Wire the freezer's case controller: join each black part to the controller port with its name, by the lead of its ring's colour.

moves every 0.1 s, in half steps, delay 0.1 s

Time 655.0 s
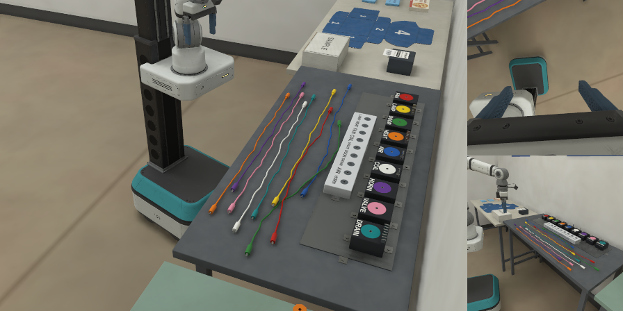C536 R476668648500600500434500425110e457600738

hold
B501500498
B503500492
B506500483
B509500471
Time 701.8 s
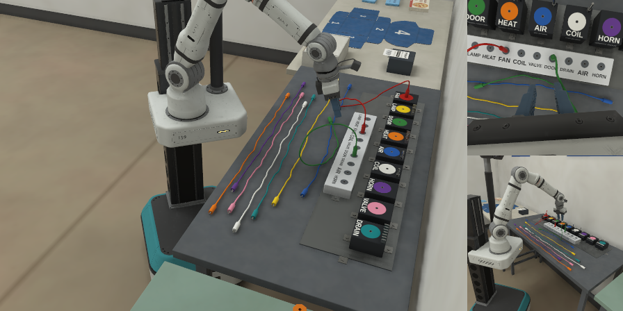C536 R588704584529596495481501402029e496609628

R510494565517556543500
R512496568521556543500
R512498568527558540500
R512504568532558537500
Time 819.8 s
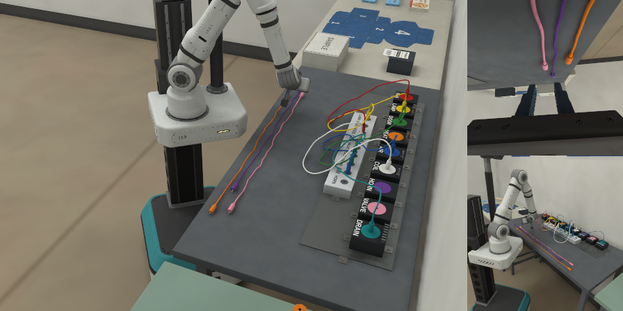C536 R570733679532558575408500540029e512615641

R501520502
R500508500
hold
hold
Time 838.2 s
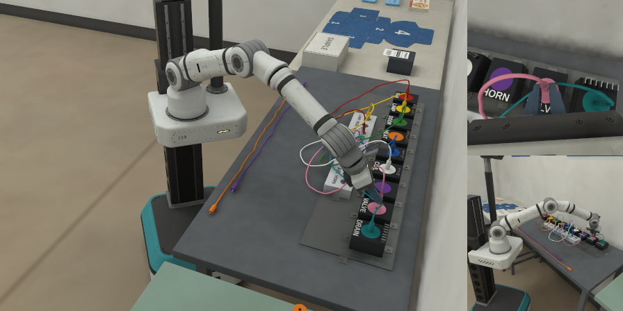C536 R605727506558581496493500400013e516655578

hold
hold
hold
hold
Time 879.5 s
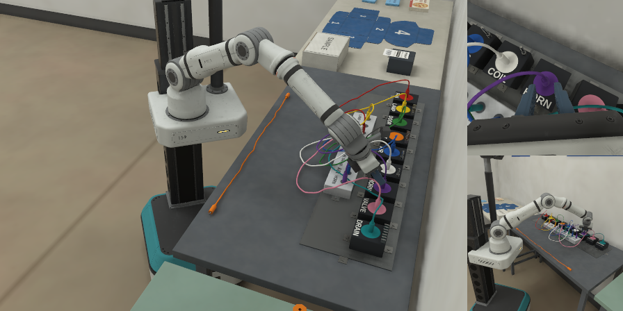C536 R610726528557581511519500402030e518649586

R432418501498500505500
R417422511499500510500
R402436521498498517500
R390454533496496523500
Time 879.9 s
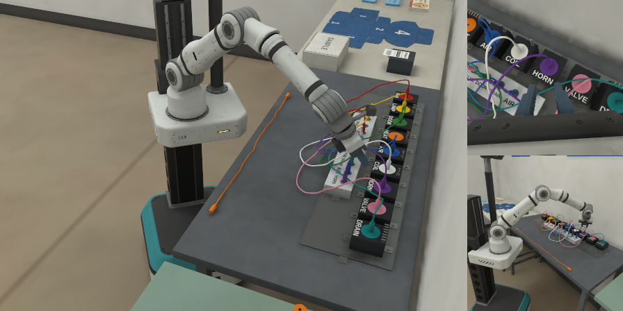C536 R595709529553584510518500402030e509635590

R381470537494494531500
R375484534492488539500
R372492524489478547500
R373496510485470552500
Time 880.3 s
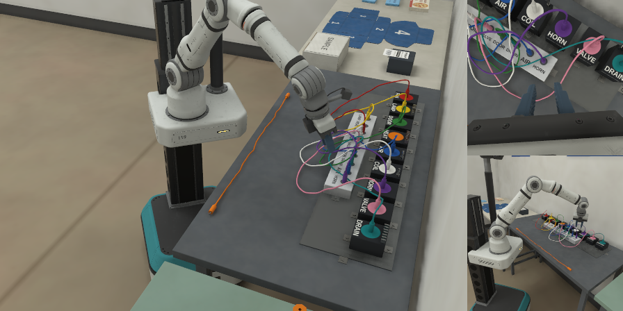C536 R569703536531595507525499403030e498621600

R374496498481464553500
R374496491476460556500
R377498487471456555500
R379500486467454552500
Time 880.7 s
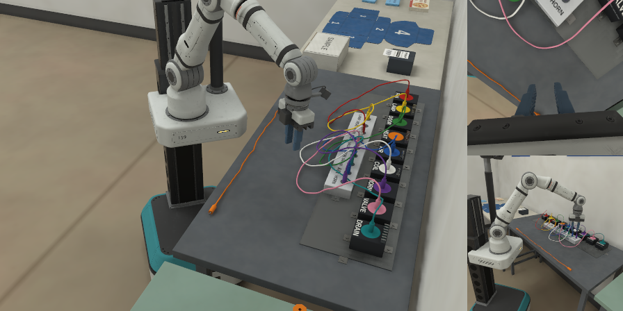C536 R542703535493600495550499413030e493616606

R380508486463456550500
R385520485460460544500
R392536486460462540500
R400550488460462535500
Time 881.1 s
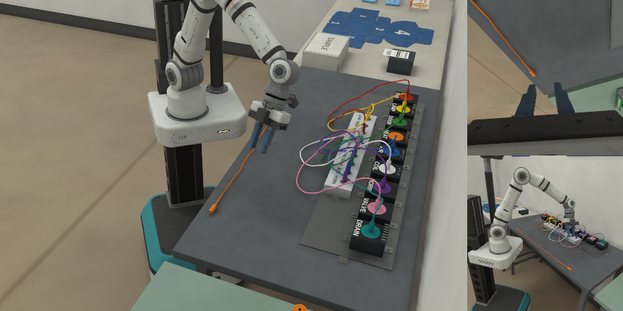C536 R517705532467587463574499432030e487610616

R413564491463466529500
R425576493467470523500
R438582495473476517500
R453582498481482511500
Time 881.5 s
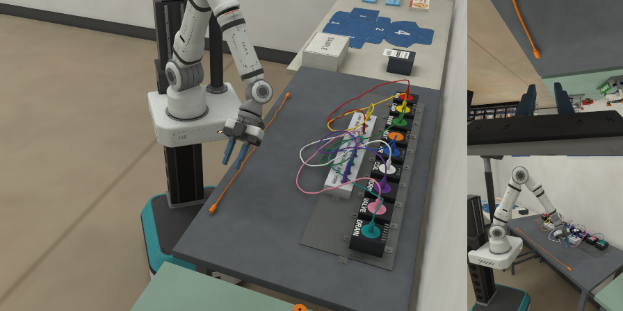C536 R499719530464566434587500452030e485609617

R470574498486486508500
R481564499491492505500
R491550500495496503500
R496534500
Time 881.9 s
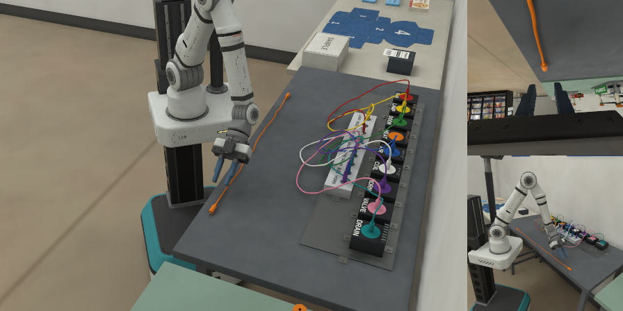C536 R493734529466558426591500459030e490615606

R500520500
R500508500
hold
hold
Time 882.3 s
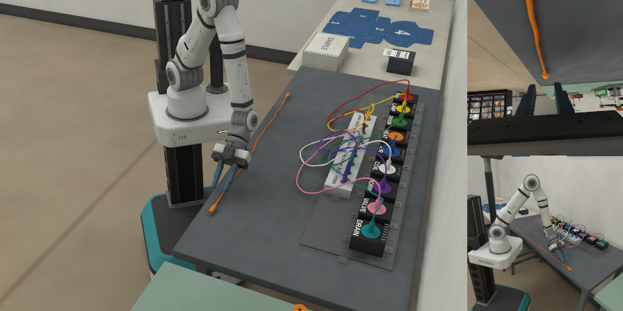C536 R493738529467557425591500460030e493618602

R496502493500500500492
R493506483
R486514471500498500500
R483518461
R483522461500498500500
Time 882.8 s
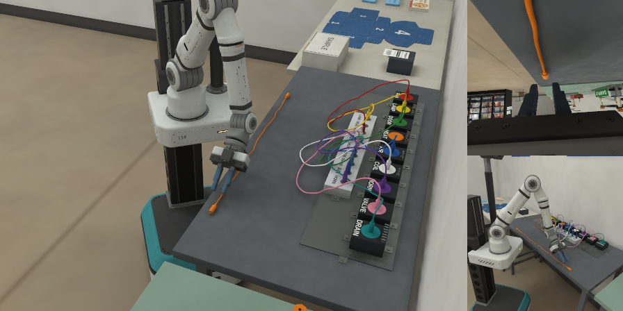C536 R491739526467557425592500460022e492620599

R486522466
R489522476
R492520486
R496516493
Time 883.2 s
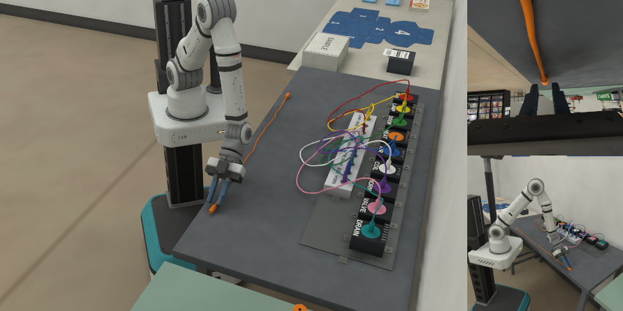C536 R488744519468557425592501461022e491624592

R499510498
R500504500
hold
R500500500
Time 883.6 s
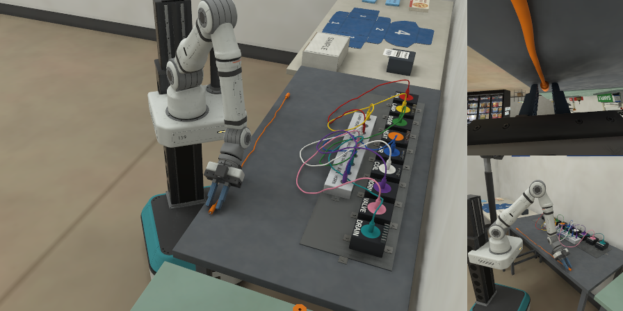C536 R488747518468557424592500461022e492626590

hold
R500500500500500500479
hold
hold
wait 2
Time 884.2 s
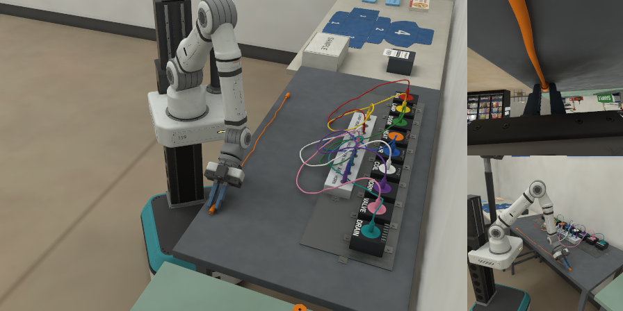C536 R488747518468557424592500461012e492626589

hold
R498490501
R501480502
R508466507504502498500
R516456512505506497500
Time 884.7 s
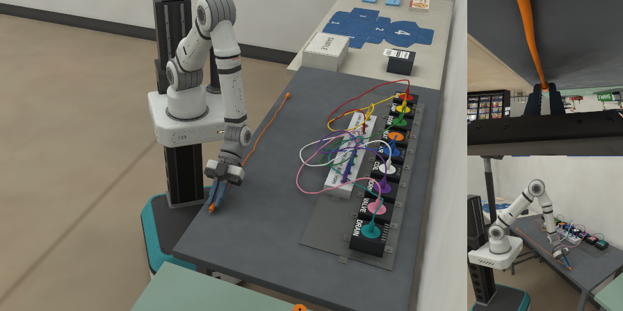C536 R488744518468557425592500461012e491625591

R529444523509512495500
R541438533512518493500
R556434545518526490500
R569436556520532487500
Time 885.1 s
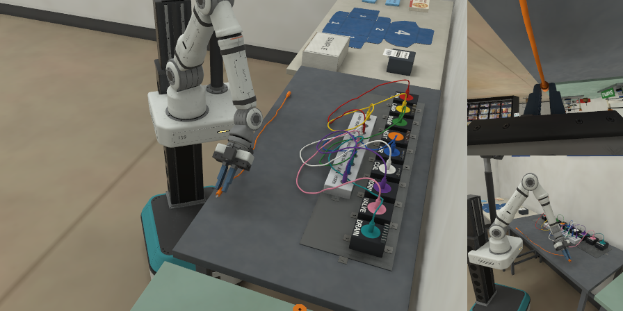C536 R495732524463564433587500451012e490617602

R579438566523538483500
R585438572523540480500
R591438575524542478500
R596442580523544476500
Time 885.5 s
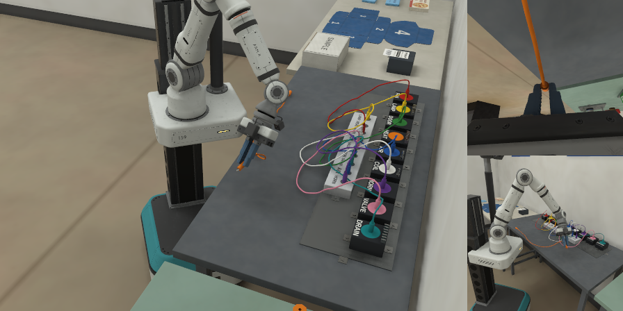C536 R512719538457579456571499429012e490611614

R599452585523546471500
R602466586521548468500
R605480588518548467500
R609490591516550466500
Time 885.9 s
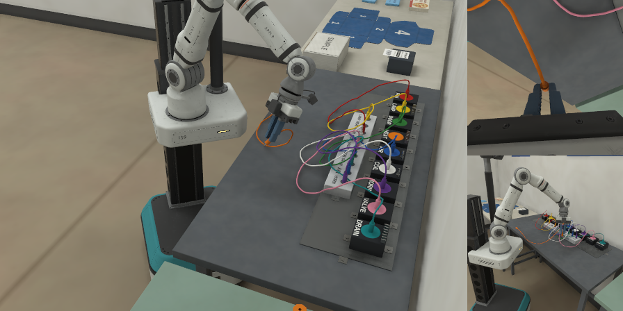C536 R534709556466592482544499410012e492610620

R611498594512552464500
R611502594508552461500
R613504593506552460500
R612504592503552460500
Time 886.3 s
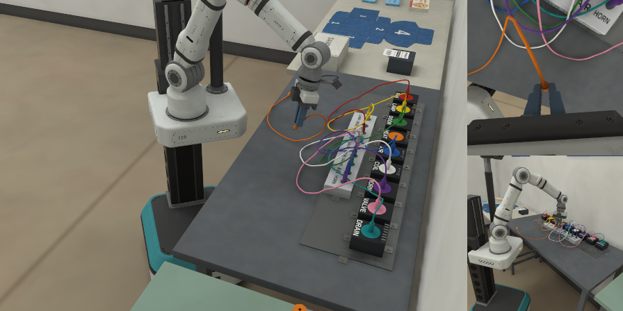C536 R557709576489599498509499400012e495610624

R611502590499552460500
R610500588493550463500
R609500586490550465500
R606500586488548466500
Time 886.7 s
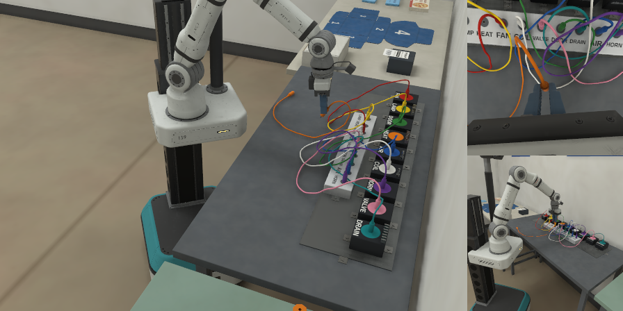C536 R581709596516599494472499404012e496609631

R602498583486546466500
R600498580485544467500
R597504573482542471500
R588512566482538476500
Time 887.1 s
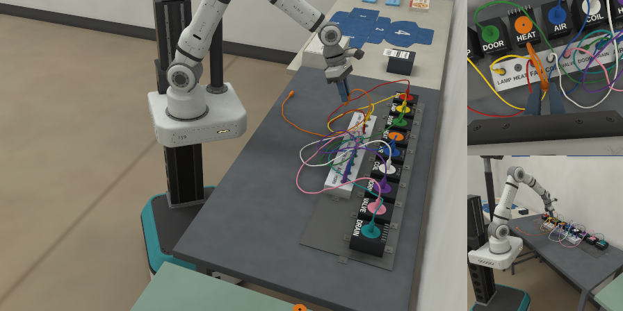C536 R603708613533591475442499419012e502610640

R577528549485530481500
R564544533487524484500
R548560513490516490500
R534568500494510494500
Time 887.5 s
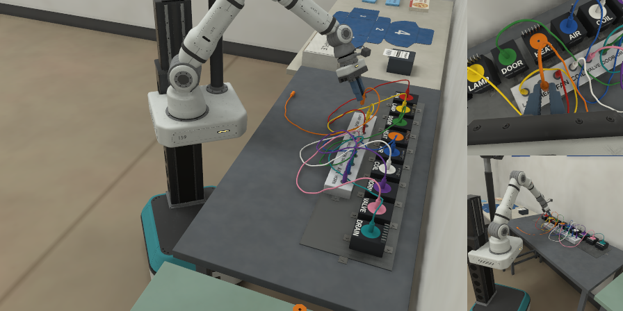C536 R619715622538583458426500433012e516617647

R520562491
R510552490
R507534492
R503520494
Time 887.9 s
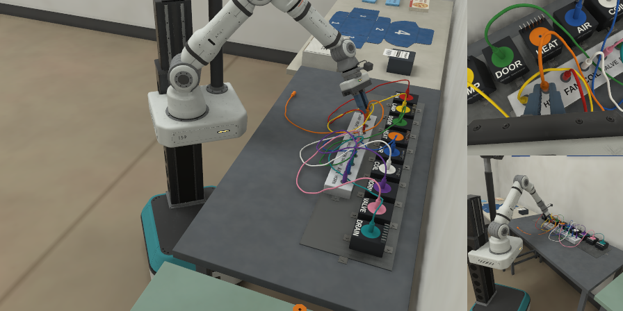C536 R623727621538581456424500435012e525624648

R501508497
hold
hold
hold
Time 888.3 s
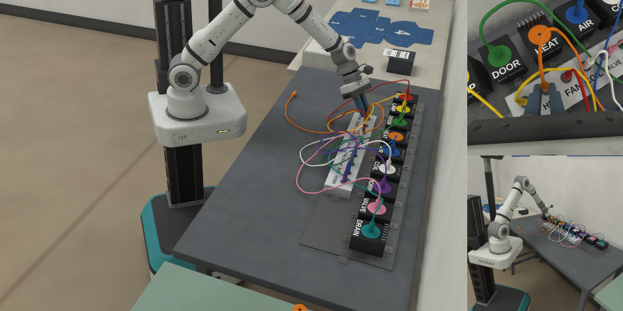C536 R623729620538581456424500435012e527626647

hold
hold
hold
hold
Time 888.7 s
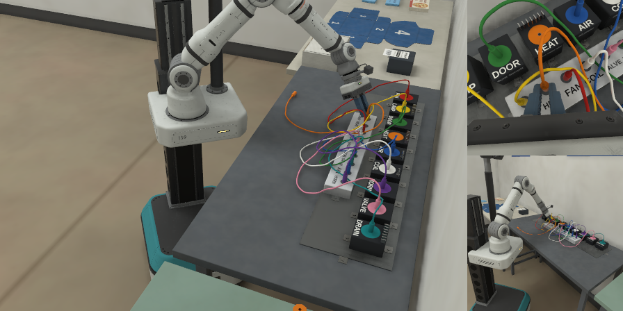C536 R623729620538581456424500435012e527626647

hold
R500506500
R500512500
R500518500
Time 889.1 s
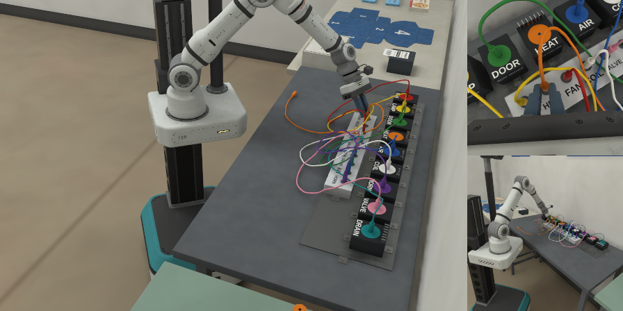C536 R623730620538581456424500435012e527626647

R500520500
R500520500
R500520500
R499522498
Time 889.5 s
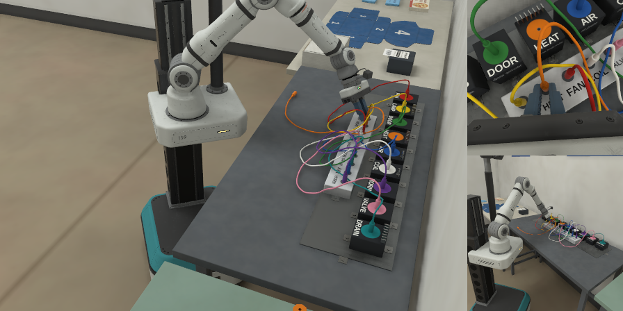C536 R623733620538581456424500435012e529628647

R499530498
R499532498
R499530498
hold
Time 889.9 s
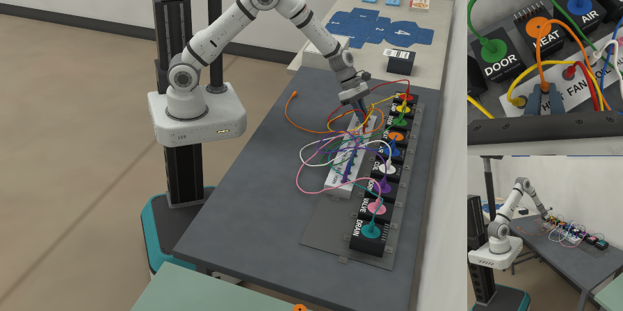C536 R623735620539580455424501435012e530629648

hold
hold
R499520498
R500512500
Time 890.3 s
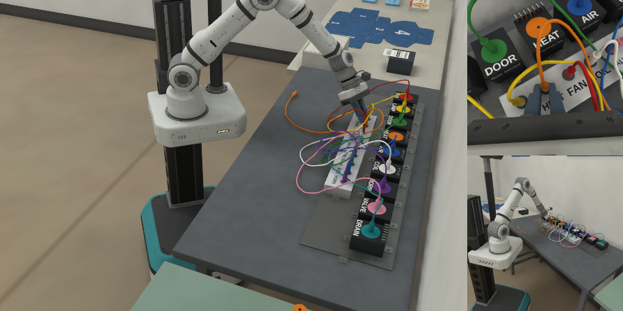C536 R623735620540580455424501435012e530629648

R500504500
R500498500
R500496500
hold
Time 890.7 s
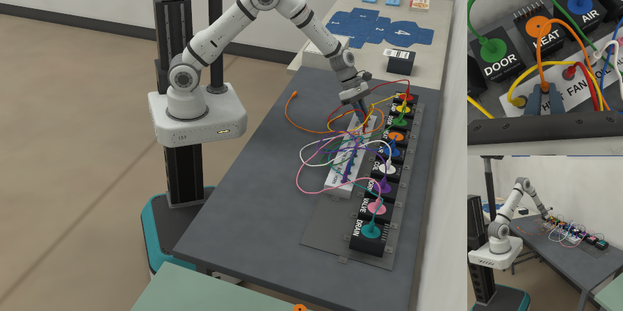C536 R623735620538581456424500435012e530629648

hold
R500496500500500500517
hold
hold
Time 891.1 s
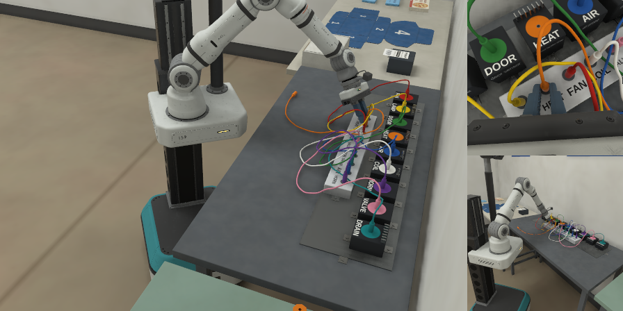C536 R623735620538581456424500435018e530628647

hold
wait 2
R498498501
R494490506
R489476513
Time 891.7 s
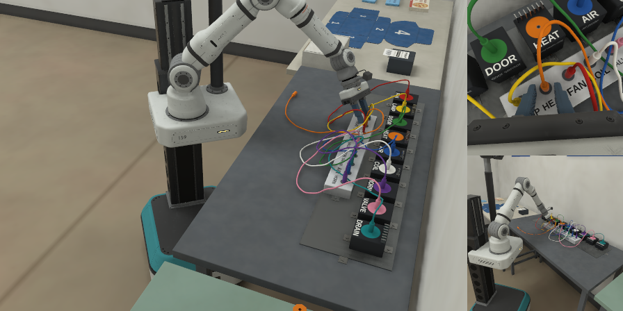C536 R623735620538581456424500435029e530628647

R482458521
R475438530
R466420539
R459412545505506504500
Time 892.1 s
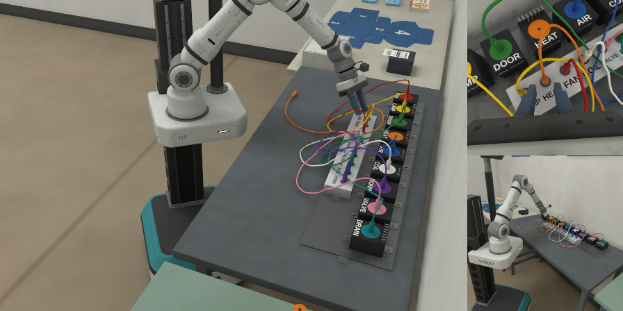C536 R620726625538581456424500435029e523623649

R453414551512512509500
R448428556520520516500
R444446560529528520500
R439464563540536524500
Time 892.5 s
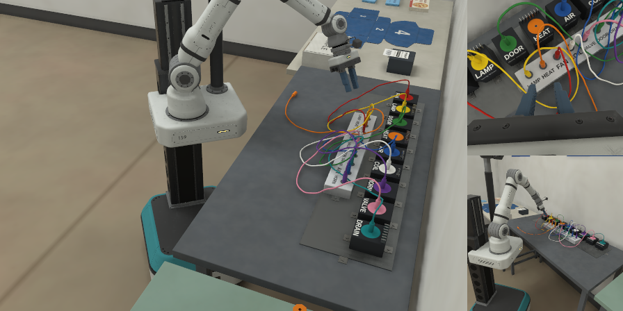C536 R608707637527588462417500444029e509613653

R435480565548542526500
R434488568555544525500
R436492567559546520500
R436496567561546515500
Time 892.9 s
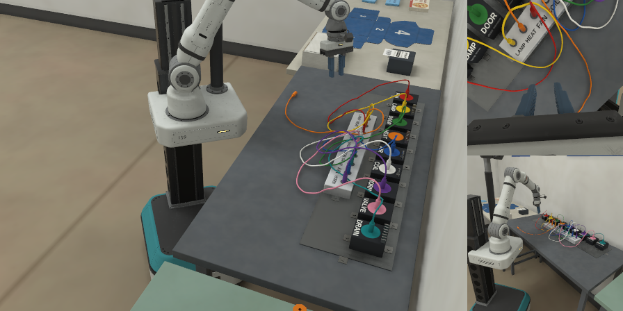C536 R596703649506599486406501467029e507612652

R435498565560546510500
R435508565560546506500
R437520564562546500500
R440536560559544495500
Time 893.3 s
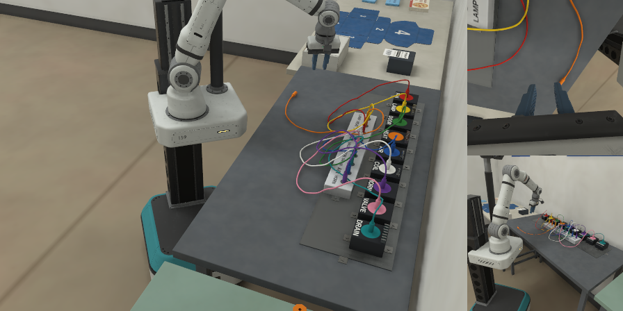C536 R582703664501596529400501500029e498608648

R442552557554544491500
R445566550549540489500
R451574543543536488500
R460578535534530488500
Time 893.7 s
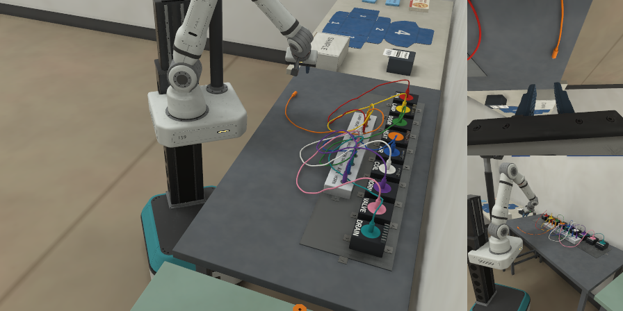C536 R569714676520576562405501530029e491605646

R469578526526524488500
R480572518518516490500
R488564511511510494500
R494550506505504497500
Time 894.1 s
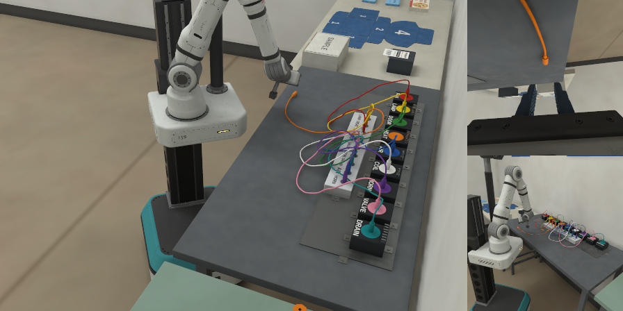C536 R562730682538560571412500547029e503610644

R496534502
R500518500
hold
hold
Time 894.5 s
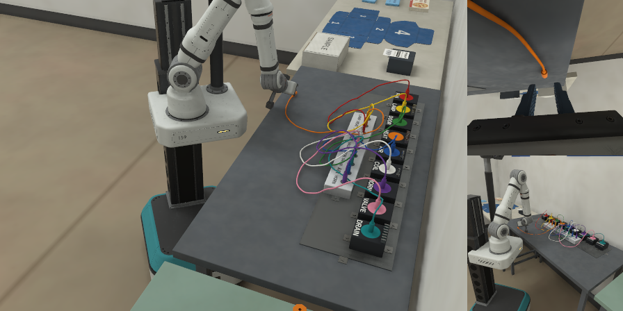C536 R562738683540557572413500548029e513615644

R500500500
hold
R502502504500500500492
R506504511
R512510523
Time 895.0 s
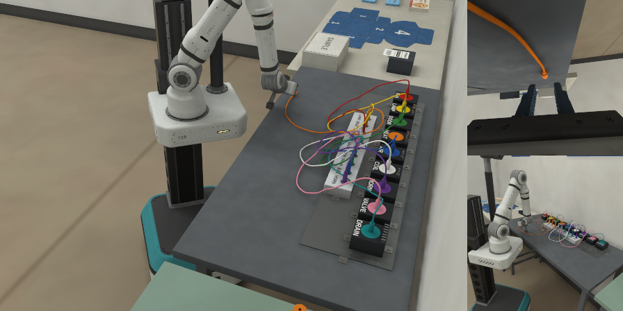C536 R562738684540558572412500548026e513616644

R521516534
R524520539500502500500
R521522539
R516522530
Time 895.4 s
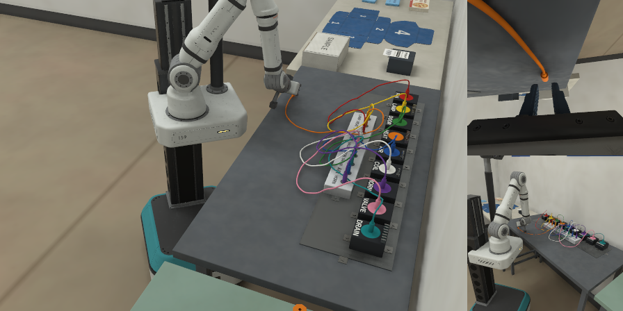C536 R566742691540558571413500549021e518618648

R511524519
R508520510
R503514505
hold
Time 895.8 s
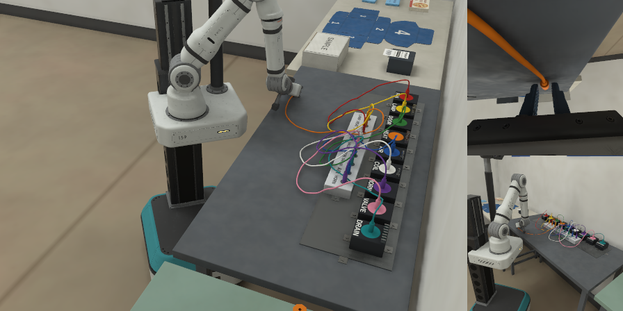C536 R569747695540557571413500549021e523623652

R500502500
hold
hold
R500500500500500500479
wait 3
